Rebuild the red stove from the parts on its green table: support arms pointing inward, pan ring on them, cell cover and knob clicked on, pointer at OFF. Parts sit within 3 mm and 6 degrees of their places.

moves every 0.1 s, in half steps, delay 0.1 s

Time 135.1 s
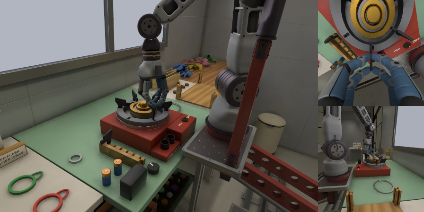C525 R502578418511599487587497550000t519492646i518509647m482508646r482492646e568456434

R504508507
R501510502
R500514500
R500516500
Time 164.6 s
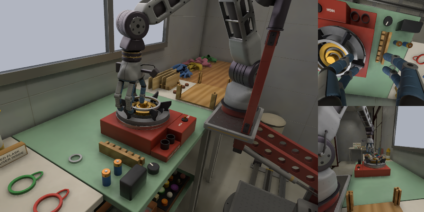C525 R481577405500600500467500406065t519454647i518535647m482535647r482463647e555470451

R456526405498512501500t500509500i500488500m500488500r500512500
R457532404500512500500t500510500i500488500m500488500r500512500
R457540408500512500500t500511500i500494500m500494500r500512500
R460552414498510501500t500511500i500494500m500494500r500505500
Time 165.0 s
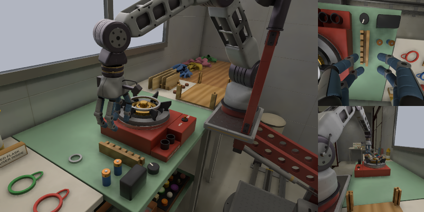C525 R471583384500600501458501409040t519466647i518521647m482521647r482476647e544484438

R465564423498510501500t500511500m500496500r500506500
R475574443499512502500t500511500r500503500
R484574465499510502500t500506500
R491546484t500504499i500498499
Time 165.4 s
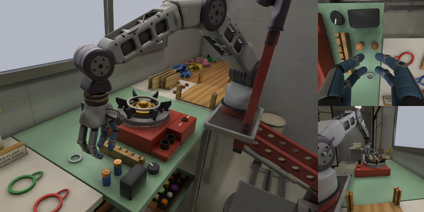C525 R465597370500600500450500413022t519479647i518517647m482517647r482483647e535501426

R497516497t500506498i500491497m500491497r500509497
R500500500t500503500i500499500m500500499r500501500
Rm500501500r500499500
Ri500504501
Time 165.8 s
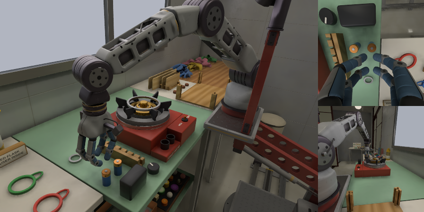C525 R464602368500600500450500414014t519484647i518514646m482514646r482486646e533505424

hold
hold
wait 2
R517508487
R534516475
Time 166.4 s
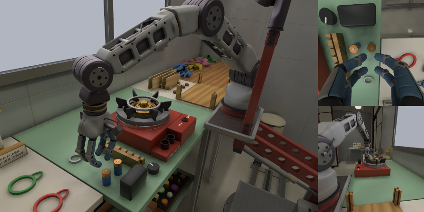C525 R464602368500600500450500414017t519484647i518516646m482516646r482484646e534505424

R533528476502502499500
R519536486
R508538493499500498500
R502528499
